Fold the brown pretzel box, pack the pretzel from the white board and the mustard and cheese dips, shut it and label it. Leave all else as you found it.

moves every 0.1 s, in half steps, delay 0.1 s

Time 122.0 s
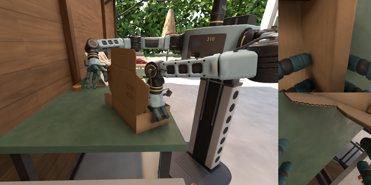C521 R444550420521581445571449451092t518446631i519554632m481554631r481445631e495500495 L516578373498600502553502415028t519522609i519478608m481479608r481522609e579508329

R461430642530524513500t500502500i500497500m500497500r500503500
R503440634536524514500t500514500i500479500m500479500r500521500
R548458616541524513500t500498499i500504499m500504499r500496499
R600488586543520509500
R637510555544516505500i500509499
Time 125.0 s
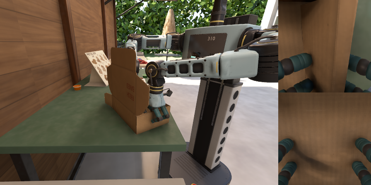C521 R492581407500600500552500414081t518451631i519548631m481548631r481451631e494499478 L516578373498600502553502415028t519523609i519479608m481479608r481522609e579508330

hold
L501504498t500498499i500502499m500503499r500497499
Ri500501500 L502514489502502501500t500493496i500509495m500509495r500490494
L504524481503504502500t500489493i500516490m500516490r500484489
L503524483t500487491i500518486m500519486r500481486
Rm500501501r500501501 L503518488500502500500t500491493i500514490m500516489r500486490
Rm500501501 L502518489497500498500m500514490r500487492
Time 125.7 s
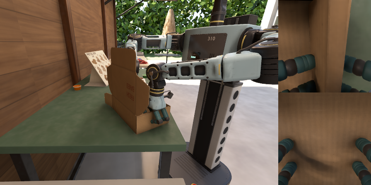C521 R492581407500600500551500414081t518451631i519549631m481548631r481451631e494499478 L517580372497600503551504414016t519516607i519484605m481484605r481516605e580509329

L502518489496500495500r500487491
L501520491496500495500
Rt501499500
Ri500499500
L500520493
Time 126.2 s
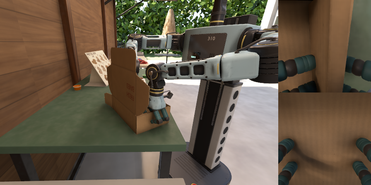C521 R492581407499600500551500414081t518452631i519549631m481549631r481452631e494499478 L517580372498600501551502414015t519516607i519485604m481485604r481516605e579509329

hold
Li500511494m500511494
Lr500488493
Rm500501500 L499516495i500508495
Lt500494494
